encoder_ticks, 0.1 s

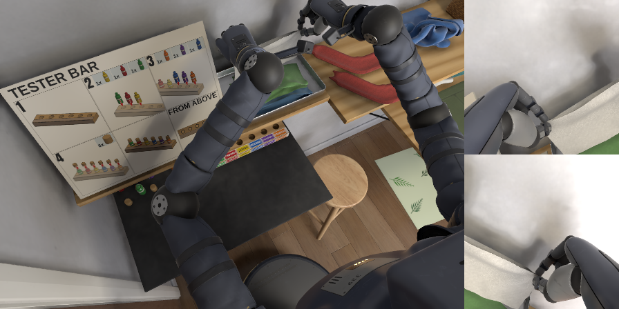R joints 65 37 -29 102 37 -84 35, 660 -234 535, 41 12 -90, 91 -3 41, 0, tips 15 40 123, 16 55 124, 7 45 63, -10 43 56, -22 42 51. L joints 81 6 -55 86 25 -86 58, 666 -52 534, 40 -16 -90, -91 3 -41, 0, tips 16 -39 124, 16 -54 125, 7 -45 63, -10 -43 56, -22 -42 51. Torso joints 819. Base. Camera 200 219 1085, 38 -20 -90, -47 -88 0
2793,2465,1720,3207,2474,1090,2448,0,15,40,123,16,55,124,7,45,63,-10,43,56,-22,42,51,2975,2117,1418,3022,2327,1075,2706,0,16,-39,124,16,-54,125,7,-45,63,-10,-43,56,-22,-42,51,819,0,0,2048

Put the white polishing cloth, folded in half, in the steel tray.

2802,2445,1710,3149,2464,1124,2427,0,16,50,119,18,45,120,7,45,63,-10,43,56,-22,41,51,2978,2108,1416,2961,2330,1121,2689,0,17,-51,120,18,-42,120,7,-45,63,-11,-42,56,-21,-42,51,819,0,0,2048
